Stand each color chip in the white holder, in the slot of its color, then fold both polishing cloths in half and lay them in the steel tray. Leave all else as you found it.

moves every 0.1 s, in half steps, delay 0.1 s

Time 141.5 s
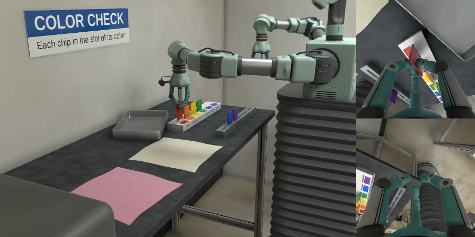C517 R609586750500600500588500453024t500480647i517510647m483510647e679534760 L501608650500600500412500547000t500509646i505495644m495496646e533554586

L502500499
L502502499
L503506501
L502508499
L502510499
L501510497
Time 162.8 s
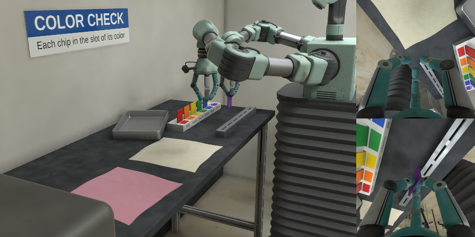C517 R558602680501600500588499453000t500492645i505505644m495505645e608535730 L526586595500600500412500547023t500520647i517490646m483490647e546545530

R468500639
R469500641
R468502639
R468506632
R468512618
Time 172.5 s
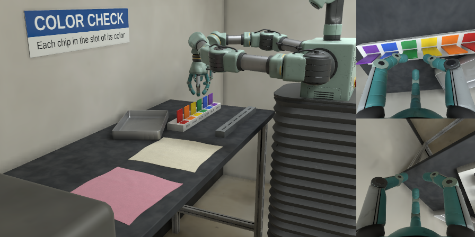C517 R527603764470594515490513401037t500473646i523513647m477514646e612547735 L520602687499600499492499400038t500527647i523486646m477487647e538554617

B514558501
B515563501
B516568501
B517571500
B517572500
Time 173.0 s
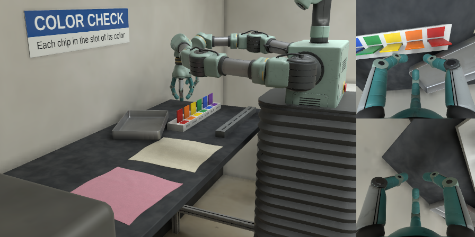C517 R506603740470594515491513401037t500473646i523513647m477514646e590547710 L499602663500600499492499400038t500527647i523486646m477487647e517554592

B517572500
B517571501
B517568501
B516564501
B514558500
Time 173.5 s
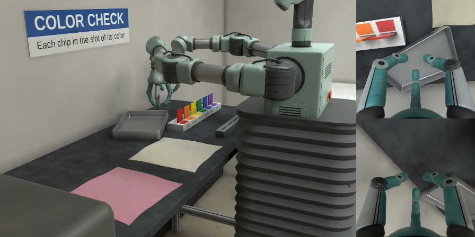C517 R481603712470594515491513401037t500473646i523513647m477514646e566547683 L474602635500600500492500400038t500527647i523486646m477487647e493554566

B512551500
B511543500
B509535501
B506526500
B503516500
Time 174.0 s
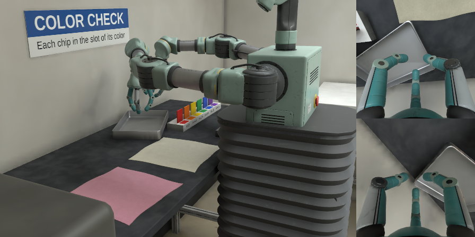C517 R465603694470594516491513401037t500473646i523513647m477514646e552547667 L459602617500600500492500400038t500527647i523486646m477487647e479554550

hold
hold
hold
hold
hold
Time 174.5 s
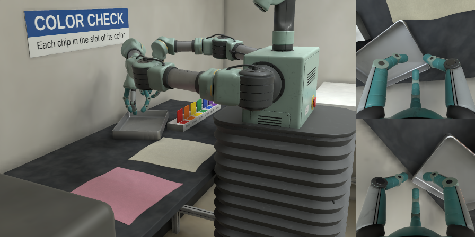C517 R464603693470594515491513401037t500473646i523513647m477514646e551547666 L458602616499600499492499400038t500527647i523486646m477487647e478554549

R499496491
hold
hold
hold
hold
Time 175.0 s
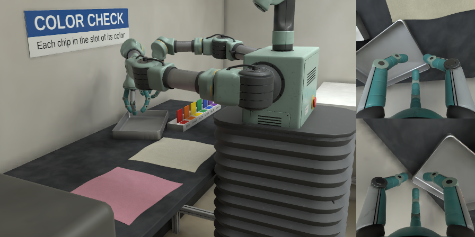C517 R464603693470594515491513401037t500473646i523513647m477514646e551547666 L457602615500600500492500400038t500527647i523486646m477487647e478554548

hold
hold
R501506494 L500506493
R502518492 L502518492
R499542488 L499542488
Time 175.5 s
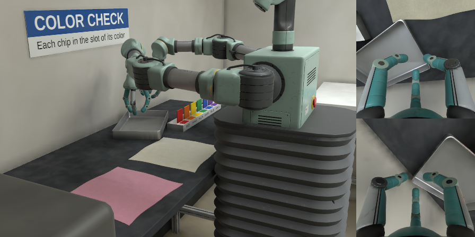C517 R464603693470594515491513401037t500473646i523513647m477514646e551547666 L457603615500600500492500400038t500527647i523486646m477487647e478555548

R497560485 L497564485
R497574485 L496578483e493544490
R497578485 L496580483e495546489
R499574488 L498576487e499546496
R502568492 L502570492
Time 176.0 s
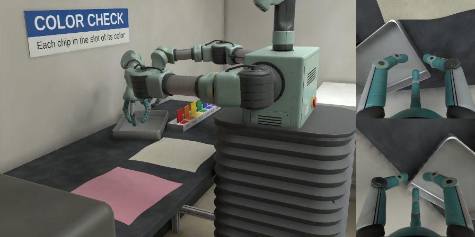C517 R463617691470594515491513401037t500473646i523513647m477514646e550556666 L456617613500600499492499400038t500527647i523486646m477487647e476564545

R504554495 L501556494
R505540497 L502540496
R502522496 L502522496
R502508496
hold
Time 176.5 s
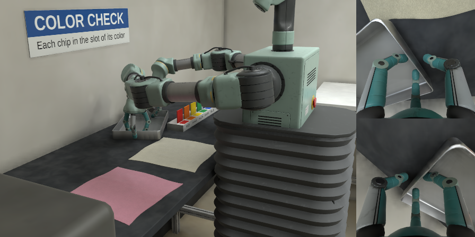C517 R463627691470594515491513401037t500473646i523513647m477514646e550561666 L456627613500600499492499400038t500527647i523486646m477487647e476569545

Rt500504500i497498500m503498500 Lt500496500i497502500m504502500
Rt500505500i496498500m504498500 Lt500495500m505503500
Ri496498500m504498500 Lt500495500i496502500
Rt500505500i496498500m504498500 Lt500495500i496502500m505503500
Rt500505500i496498500m504498500 Lt500495500i496502500m505503500
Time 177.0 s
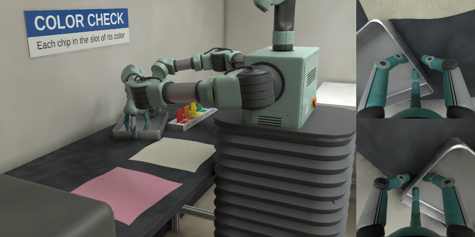C517 R463627690470594515491513401029t500478646i519511647m480512646e550561666 L456627613500600500492499400029t500522647i520488646m481489647e476569545

Rt500505500i496497500m504497500 Lt500495500i496502500m505503500
Rt500505500i496497500m504497500 Lt500495500i496503500m505503500
Rt500505500i496497500m504497500 Lt500495500i496503500m505503500
Rt500505500i495498500m504498500 Lt500495500i496503500m505503500
Rt500505500i495498500m504498500 Lt500495500i496502500m501500499
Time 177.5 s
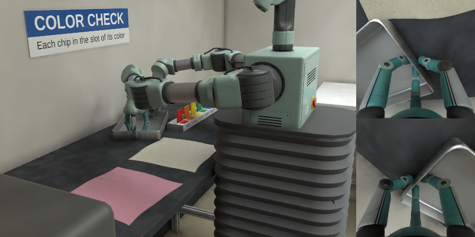C517 R463627690470594515491513401015t500486646i514508647m486508647e550561666 L456627613500600500492500400014t500514647i514492646m487493647e476569545

Rt500505500i495498500m504498500 Lt500495500i496502500
Rt500505500i495497500m504497500 Lt500495500i496503500m499500499
Rt500499500i495497500m504497500 Lt500499500i496503500
Ri495496499m500500499 Li495503499
Rt500508496i492494495m507495496 Li494504499
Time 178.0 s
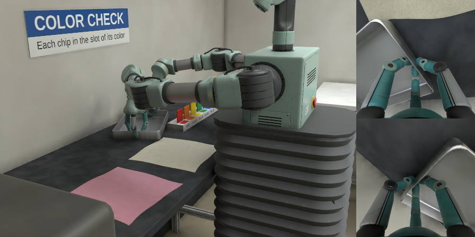C517 R463627690470594515491513401006t500489647i508506648m491506647e550561666 L456627613500600500492500400008t500510647i510493648m488492647e476569545

Rt500522488i479486483m521487484
Rt500531479i468480467m533481470 Lt500498499i498503499m501501500
Rt500532476i466478463m534479465 Lt500486492i484511488m516509490
Lt500475484i471518474m529517478
Lt500468475i465523462m534521467
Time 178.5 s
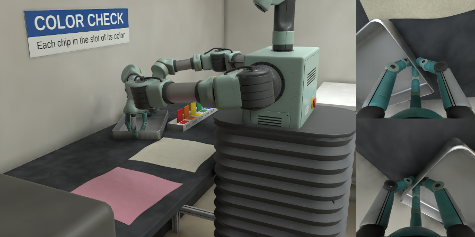C517 R463627690470594515491513401000t500491646i504505645m494505645e550561666 L456627613500600499492499400001t500509646i505495646m492494644e476569545

R502494496 L502494496t500469477i467522464m531520469
R502486496 L502486496
R503476493 L501476494
R501460483503502501500 L496460483500502500500
R498450465503504501500 L489452466500504500500
R492456433502508499500 L477456436500506500500
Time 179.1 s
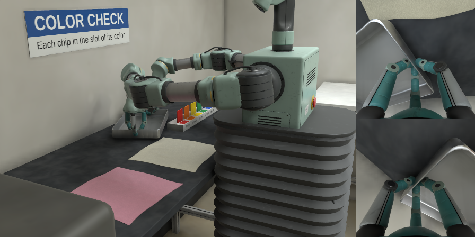C517 R463624690470594515491513401000t500492646i504505645m494505645e550558667 L456624612500600499492499400000t500507646i504495645m494495644e475567543

R490472406502512499500 L462472410500510500500
R492486395502518499500 L444486402500518500500
R499494397501524502500 L434492409500524500500
R497494394501526502500 L430494410500526500500
R495494385500526500500 L430494402500524500500
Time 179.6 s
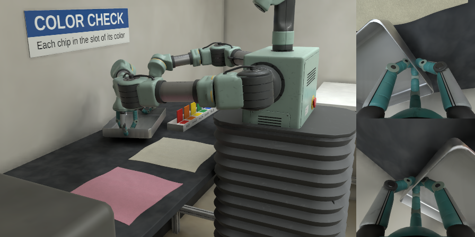C517 R461620672472594519480513403000t500491646i504505645m494505645e548554665 L446620595500600500481499402000t500507646i504495645m494495644e467564527

R499494376502528499500 L429496398500526500500
R513496379502530499500 L434496405500530500500
R528496402502532499500 L448496433500532500500
R540498434500530500500 L467496465500530500500
R540498466500524500500 L486496493500522500500
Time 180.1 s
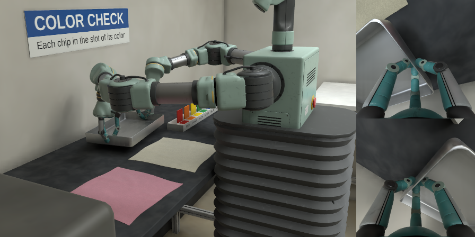C517 R463620649476594524461513409000t500492646i504505645m494505645e543551660 L432620578500600500461500408000t500507646i504495645m494495644e464563514

R534500487500516500500 L496498505500516500500
hold
hold
R505496497502502499500 L502496499
R503496498
